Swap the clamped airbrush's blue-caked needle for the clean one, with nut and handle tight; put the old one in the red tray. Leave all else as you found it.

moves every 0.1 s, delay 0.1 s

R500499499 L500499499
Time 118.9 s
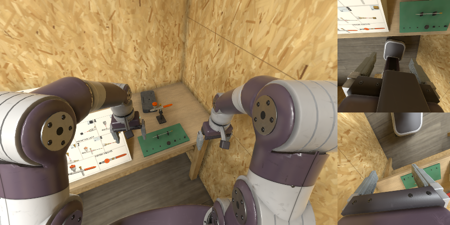C546 R544638336500600501401500483094e543536282 L464633340500600500599500517094e455540281

R500496499 L500496499
R500490499e500491499 L500490499e500491500
R499483499e500482501 L499483498e500482500
R499481499e500479502 L499481498e500479501
R500484498e500484501 L500484499e500484501
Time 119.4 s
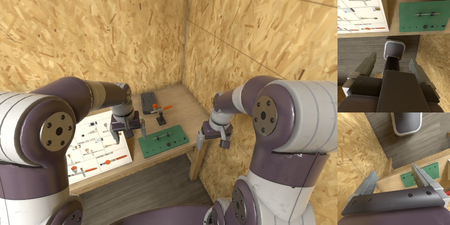C546 R544637336500600501401500483094e543537282 L464633340500600500599500517094e455541281

R500491499e500491500 L500491499e500492500
hold
hold
hold
hold
B501499502
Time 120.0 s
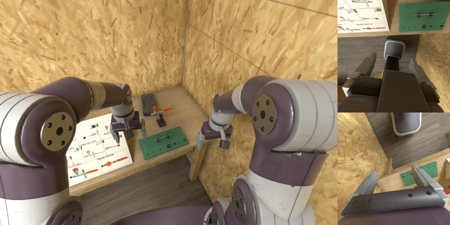C546 R544638336500600501401500483094e543536283 L464633340500600499599500517094e455540281

B506494512
R500499499 B514486526
B522479540
B529473553
B535469562
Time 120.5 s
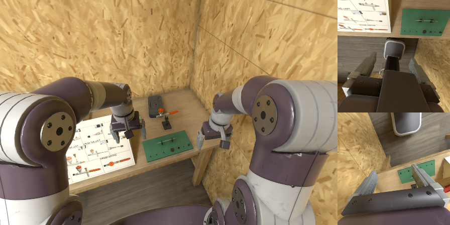C546 R545637337500600501401500483094e543536281 L465633341501600500599499517094e455540282

B539466568
B539466570
B538466569
B536468564
B531473555
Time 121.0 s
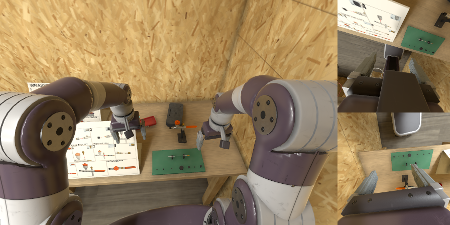C546 R544638336500600501401500483094e542536279 L464633340500600499599500517094e454540280

B524479543
B516485529
B508492515
hold
hold
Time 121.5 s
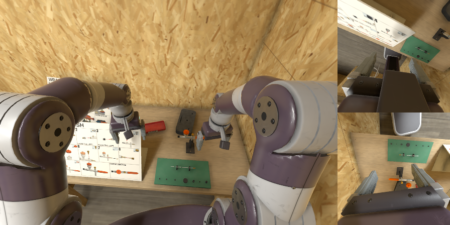C546 R544638335500600501401500483094e543536280 L464633339500600499599500517094e454540279

hold
hold
hold
hold
hold
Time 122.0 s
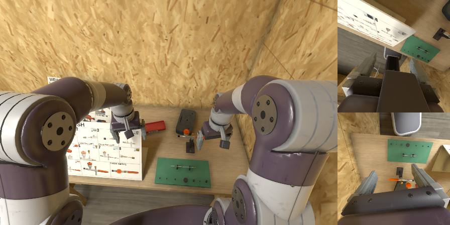C546 R544638336500600501401500483094e543536282 L464633340500600499599500517094e455540281

hold
R500499499
R503500503501500499500
R509500511504499496500
R517501521507498493500
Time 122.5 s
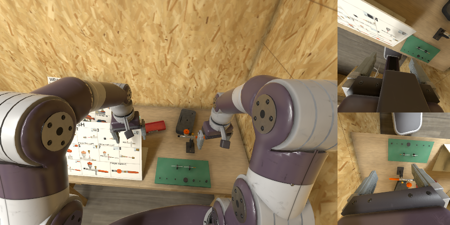C546 R546638338501600502401501483094e543536283 L464633340500600499599500517094e455540281

R525500531510497490500
R530499542514495488500
R532496552518492487500
R531493559520489487500
R527490566522486488500
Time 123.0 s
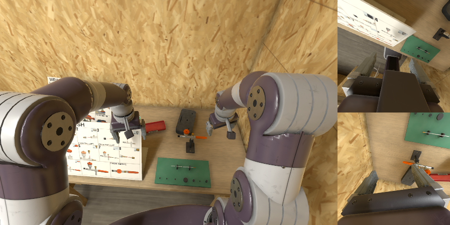C546 R560637360519594527406525477094e545538290 L464633340500600500599500517094e455540281

R519488568523483490500
R509488566522479493500e509512524
R497491560520475496500e511513525
R486496552517472499500e512516525
R479503539511469502500e514519523
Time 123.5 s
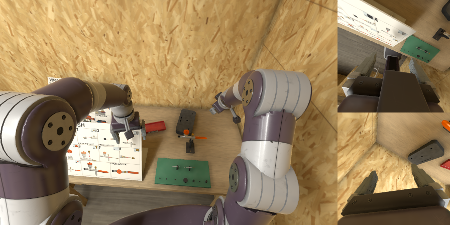C546 R565634396511574566423549458094e549545304 L464633340500600500599500517094e455540281

R473512522504468505500
R472521505499469507500
R474527490494470508500e516521520
R479531476489471507500e516522518
R487533465484474506500e515521516
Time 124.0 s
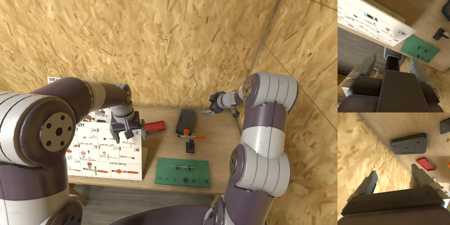C546 R552644401465573558454541421094e557554316 L464633340500600500599500517094e454540281

R495530460482478505500e515520514
R500527458482481503500e512519511 Le500500501
R504523460483485501500
R507518466485489500500
R507513472488491500500
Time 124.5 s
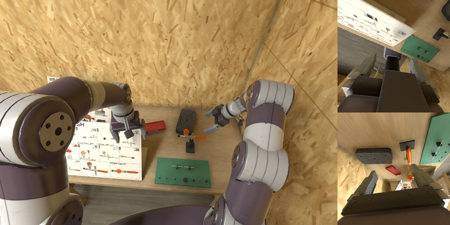C546 R551659381447583517484510402094e564564322 L464632340500600500599500517094e454540281

R505508481491494500500
R502503490
hold
hold
hold
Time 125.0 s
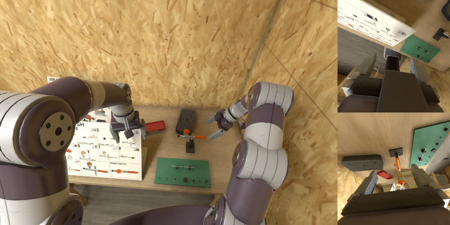C546 R553662374446584505491500400094e566567324 L464632340500600499599500517094e454540281

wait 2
R499498498
R498497498
hold
R499499499
hold
R499500499500500501460
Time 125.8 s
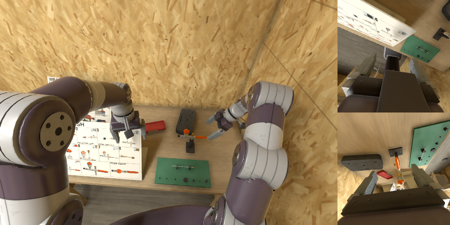C546 R553662374446584505491500400094e566566324 L464632340500600499599500517094e454540281

R495502498501500508460
R490505497501500515460
R488507498502500518476
R489507498502500518500
R489507497502500519500
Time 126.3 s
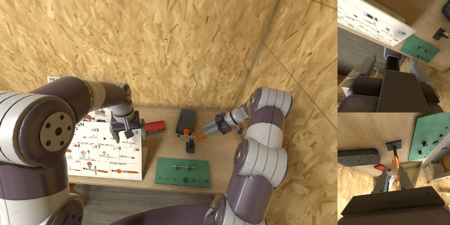C546 R549665374429570506491500400030e570573326 L464632340500600499599500517094e454540281

R489506497502500519500
R489506497502500519500
R489506497502500519500
R490505497502501518500
R490505497502501518500
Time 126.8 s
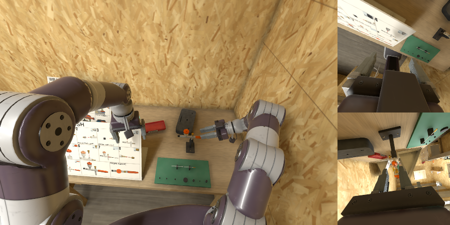C546 R543669373409541507492500400030e577589331 L464632340500600500599500517094e454540281

R490506497502500519500
R491506497501500519500
R492505498501500516500
R493504498502500514500
R495502498501501510500
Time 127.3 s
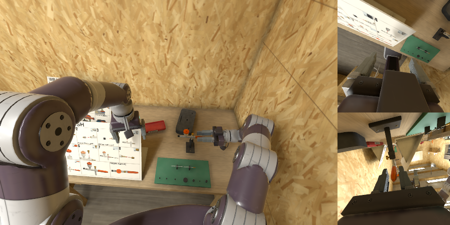C546 R539672372401509508492500400030e580608333 L464632340500600500599500517094e454540281

R497500498500501506500
R498500498500500503500
hold
hold
hold
R499499499500500500476
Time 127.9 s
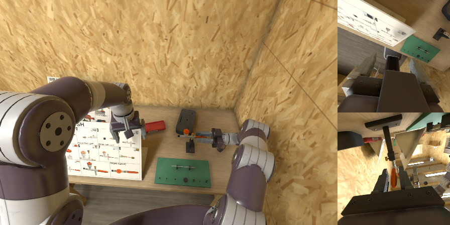C546 R538673372400500508492500400030e580615334 L464632340500600499599500517094e454540281

hold
hold
hold
R499499499513500499500
R499499498535500498500
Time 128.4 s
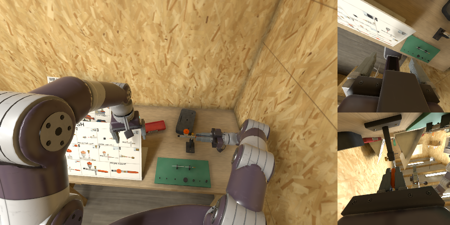C546 R538673372400500508492500400012e580615334 L464632340500600500599500517094e454540281

R499500498549500496500
R499500497553500496500
R499501497553500496500
R499501497554500495500
R499501497554500495500
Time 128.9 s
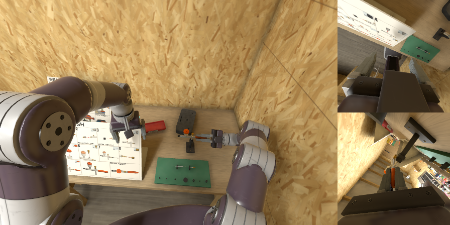C546 R538673371400500508495576435012e579616333 L464632340500600499599500517094e454540281

R499502498553500496500
R499502498553500495500
R499502498553500495500
R499503499553500495500
R499503499553500495500
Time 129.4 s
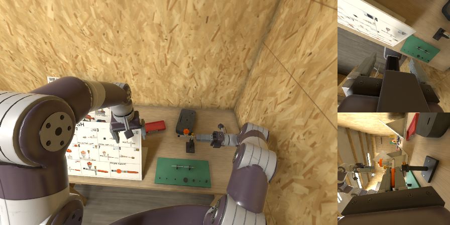C546 R538674371400500508502595533012e579618331 L464632340500600499599500517094e454540281

R499503500554500495500
R499503500553500495500
R499502500553501495500e496508494
R499502501553501495500
R499502501541500496500
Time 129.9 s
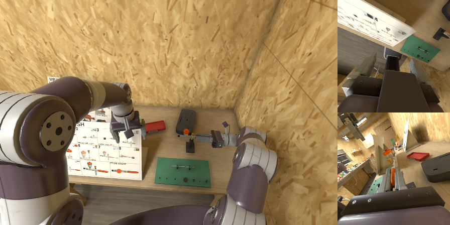C546 R538675372400499508508520598012e577621329 L464632340500600500599500517094e454540281

R499502500519501497500
hold
hold
R499502500499501499514
R499502500499501499508
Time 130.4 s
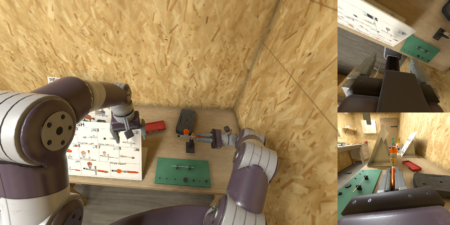C546 R538675372400499508508483598012e577623328 L464633340500600499599500517094e454540282

hold
R499499499500500500500
R499498498497500500500
R499498497477500501500
R500498497456500503500
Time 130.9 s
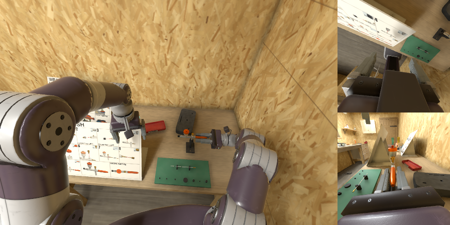C546 R538675372400500508508485599020e576623328 L464633340500600499599500517094e454540281

R500498497448500504500
R499499497447500505500
R499498497447500505500
R499497497447500504500
R499497498446500504500
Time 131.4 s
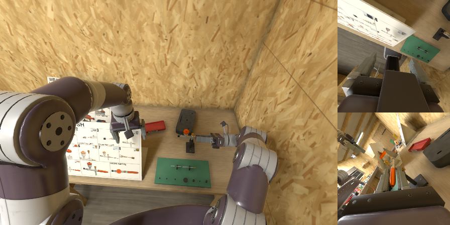C546 R538675371400500508505571570020e578620330 L464633340500600499599500517094e454540281

R499497498446500504500
R499497498446500504500
R499497499447500504500
R499497500447500504500
R499497500447500504500
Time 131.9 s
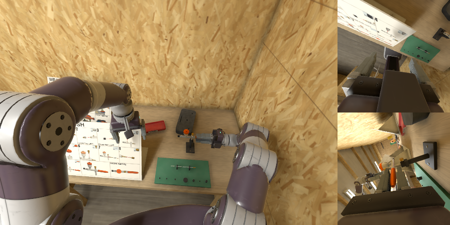C546 R538674370400500508498596474020e579617332 L464633340500600499599500517094e454540281

R499498500447500505500
R499498500446500505500
R499498501447500504500
R500498501447500504500
R500499500447500504500
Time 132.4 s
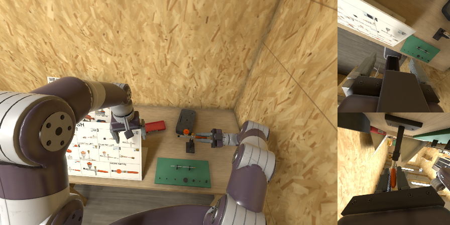C546 R538673371400500508492527404020e579616333 L464633340500600499599500517094e454540281

R499499500446500504500
R499499501447500504500
R499500501447500505500
R499501500446500505500
R499500500447500504500
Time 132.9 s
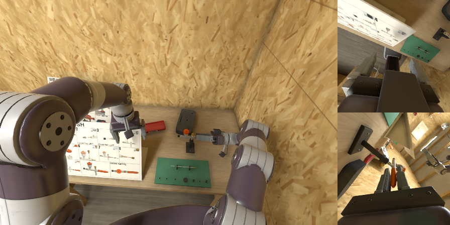C546 R538673372400500508494431428020e580616334 L464633340500600499599500517094e454540281

R499501499447500504500
R499501499447500505500
R499501499446500505500
R499501498446500504500
R499500498446500504500
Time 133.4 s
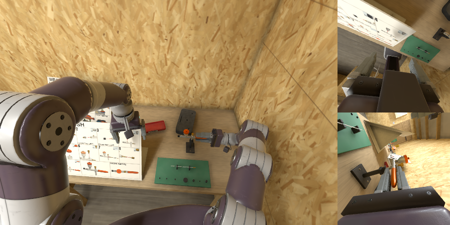C546 R538674373400500508502403522020e580617335 L464633340500600499599500517094e454540281

R500500498450500504500
R499500498470500503500
R499499499490501501500
hold
R499499499501500500486
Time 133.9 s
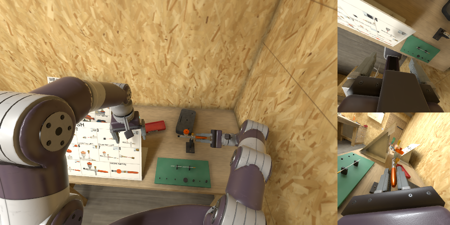C546 R538675372400500508507440579020e580617335 L464633340500600499599500517094e454540281

hold
hold
R499499498500500500500
R499499498504500500500
R499498499523500498500
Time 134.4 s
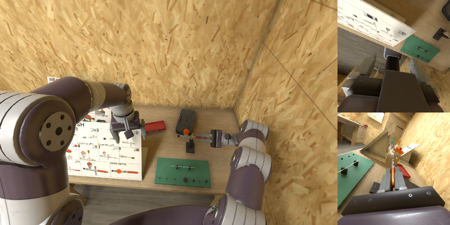C546 R538675372400500508506439579012e580617335 L464633340500600499599500517094e454540281

R499498499543500496500
R499498499552500496500
R499498499554500496500
R499498498554500495500
R499498498554500495500
